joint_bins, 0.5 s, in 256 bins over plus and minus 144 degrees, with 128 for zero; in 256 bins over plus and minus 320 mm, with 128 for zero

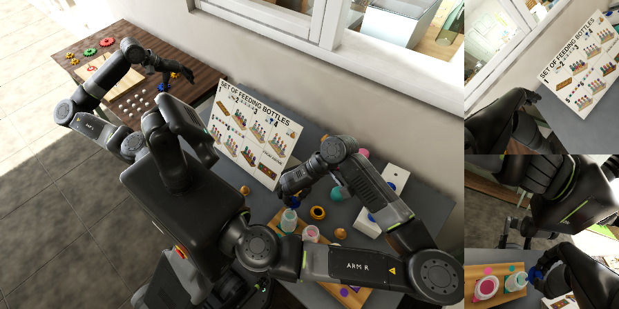R joints 99 62 -81 129 136 -88 -71, 231 -182 238, 1 -1 -100, -79 61 -1, 10, tips 15 31 124, 23 58 125, 5 55 125, -11 43 56, -22 41 51. L joints 100 103 -70 118 104 -77 -2, 329 434 293, 0 -1 -100, -94 34 0, 96, tips 15 12 123, 21 -106 124, 4 -106 125, -13 -107 122, -28 -104 102. Torso joints 277. Base. Camera -105 -338 974, 38 45 -81, 67 -74 -10

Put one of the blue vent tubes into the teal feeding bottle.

122 127 123 129 120 131 121 0 128 128 128 128 128 128 128 128 128 128 128 128 128 128 128 128 128 128 128 128 128 128 255 128 128 128 128 128 128 128 128 128 128 128 128 128 128 128 128 128 128 128
